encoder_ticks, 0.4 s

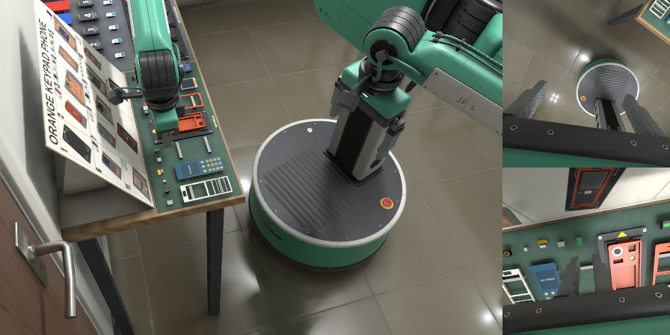R joints 86 23 -98 89 -93 81 -94, 613 -65 41, -1 0 -100, -34 -94 1, 19. L joints 105 65 -84 133 108 -100 70, 398 269 251, 0 0 -100, 0 -100 0, 110. Torso joints 581. Base. Camera 928 568 893, -40 -43 -81, -79 61 7
3030,2314,935,3058,992,2969,977,19,3246,2784,1094,3557,3282,910,2844,110,581,0,0,2048

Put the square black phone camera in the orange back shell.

3021,2155,948,2848,1002,2979,926,19,3246,2785,1094,3558,3282,910,2844,110,581,0,0,2048
